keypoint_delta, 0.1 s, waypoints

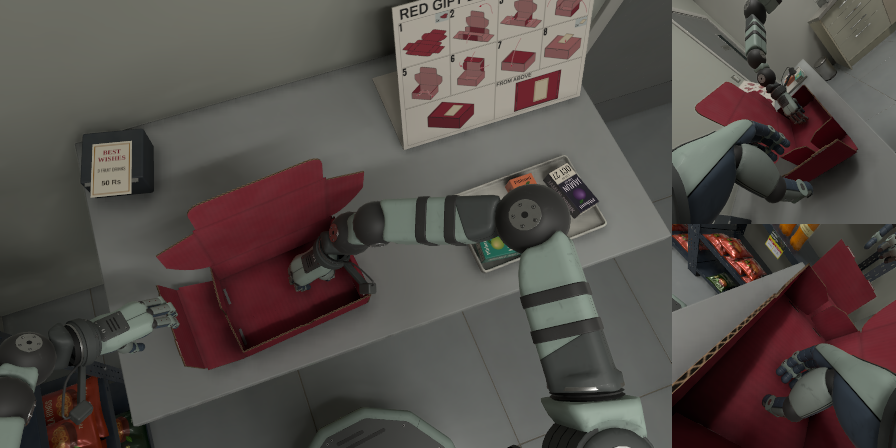R -20 1020 271, 18 98 5, -95 18 -26, 28, tips 12 20 104, 18 61 105, 4 59 105, -10 60 102. L -267 873 146, 17 98 7, -79 19 -59, 50, tips 12 -6 105, 18 -69 106, 4 -68 105, -10 -67 103. Base. Camera 1038, 2 93 36, 100 -2 0

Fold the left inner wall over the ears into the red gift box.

R501513499515495503498502498t500501500i500520502m499501501r500499500 L481519489506504498521489517t500508500i500493500m500492500r500491500 B500500500
